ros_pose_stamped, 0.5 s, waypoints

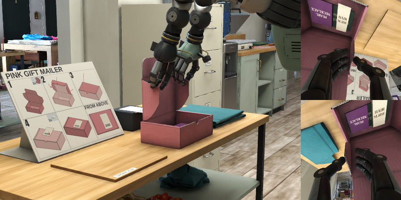R 544 -91 205, 33 -9 -94, 25 97 -1, 23, tips 0 -22 145, 23 19 147, 0 19 147, -23 18 147. L 546 97 210, 33 7 -94, -20 98 0, 9, tips 0 14 144, 23 -13 146, 0 -13 146, -23 -14 146. Camera -316 1409 433, 55 -82 -18, -83 -56 0
right_pose: {position: {x: 0.5437, y: -0.0911, z: 0.2049}, orientation: {x: 0.122, y: 0.977, z: -0.027, w: 0.170}}
right_gripper: {position: 0.0228}
right_thumb: {thumb_x: 0.0000, thumb_y: -0.0220, thumb_z: 0.1449}
right_index: {index_x: 0.0230, index_y: 0.0186, index_z: 0.1468}
right_middle: {middle_x: 0.0000, middle_y: 0.0185, middle_z: 0.1468}
right_ring: {ring_x: -0.0230, ring_y: 0.0183, ring_z: 0.1465}
left_pose: {position: {x: 0.5457, y: 0.0972, z: 0.2100}, orientation: {x: -0.100, y: 0.980, z: 0.018, w: 0.171}}
left_gripper: {position: 0.0093}
left_thumb: {thumb_x: 0.0000, thumb_y: 0.0144, thumb_z: 0.1435}
left_index: {index_x: 0.0230, index_y: -0.0129, index_z: 0.1461}
left_middle: {middle_x: 0.0000, middle_y: -0.0126, middle_z: 0.1458}
left_ring: {ring_x: -0.0230, ring_y: -0.0136, ring_z: 0.1458}

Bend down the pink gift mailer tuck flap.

right_pose: {position: {x: 0.5317, y: -0.1203, z: 0.2487}, orientation: {x: 0.073, y: 0.992, z: 0.049, w: 0.091}}
right_gripper: {position: 0.0398}
right_thumb: {thumb_x: 0.0000, thumb_y: -0.0300, thumb_z: 0.1448}
right_index: {index_x: 0.0230, index_y: 0.0281, index_z: 0.1468}
right_middle: {middle_x: 0.0000, middle_y: 0.0280, middle_z: 0.1468}
right_ring: {ring_x: -0.0230, ring_y: 0.0281, ring_z: 0.1465}
left_pose: {position: {x: 0.5314, y: 0.1012, z: 0.2684}, orientation: {x: -0.094, y: 0.985, z: -0.062, w: 0.130}}
left_gripper: {position: 0.0259}
left_thumb: {thumb_x: 0.0000, thumb_y: 0.0225, thumb_z: 0.1447}
left_index: {index_x: 0.0230, index_y: -0.0204, index_z: 0.1464}
left_middle: {middle_x: 0.0000, middle_y: -0.0207, middle_z: 0.1461}
left_ring: {ring_x: -0.0230, ring_y: -0.0202, ring_z: 0.1461}
